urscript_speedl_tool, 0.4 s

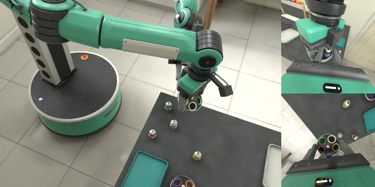R 152 639 459, -2 100 3, -71 0 -70, 80. L 134 605 483, -7 40 -91, -100 0 7, 32. Camera 1548, 0 80 60, 100 0 0

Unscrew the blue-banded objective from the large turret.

speedl(in_tool([0.000, 0.002, 0.000, 0.00, 0.00, 0.08]), a=5) # right
rq_move(94) # right
speedl(in_tool([-0.001, 0.000, 0.002, 0.01, 0.00, 0.00]), a=5) # left
rq_move(180) # left
